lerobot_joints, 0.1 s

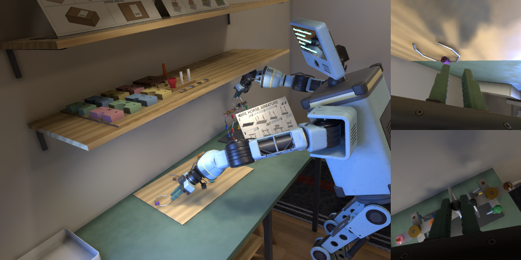R joints 110 22 -69 42 -128 68 35, 797 -318 290, 62 -16 -77, -25 -97 0, 15. L joints 107 47 -122 71 34 -52 -72, 661 523 58, 56 54 -62, -70 72 0, 20. Torso joints 443. Base. Camera -247 1324 916, 61 -69 -40, -78 -62 -12
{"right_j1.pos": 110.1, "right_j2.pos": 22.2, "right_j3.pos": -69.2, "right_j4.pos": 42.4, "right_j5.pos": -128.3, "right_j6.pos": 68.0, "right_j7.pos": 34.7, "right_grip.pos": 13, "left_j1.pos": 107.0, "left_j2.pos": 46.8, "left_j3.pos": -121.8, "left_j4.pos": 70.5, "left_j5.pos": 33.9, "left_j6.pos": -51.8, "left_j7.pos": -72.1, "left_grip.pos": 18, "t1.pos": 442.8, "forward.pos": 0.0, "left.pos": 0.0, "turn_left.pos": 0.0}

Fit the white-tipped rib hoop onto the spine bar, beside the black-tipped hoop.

{"right_j1.pos": 109.2, "right_j2.pos": 21.7, "right_j3.pos": -69.7, "right_j4.pos": 41.9, "right_j5.pos": -128.8, "right_j6.pos": 66.7, "right_j7.pos": 34.0, "right_grip.pos": 0, "left_j1.pos": 106.9, "left_j2.pos": 46.7, "left_j3.pos": -121.8, "left_j4.pos": 70.4, "left_j5.pos": 34.0, "left_j6.pos": -51.8, "left_j7.pos": -72.1, "left_grip.pos": 18, "t1.pos": 442.8, "forward.pos": 0.0, "left.pos": 0.0, "turn_left.pos": 0.0}
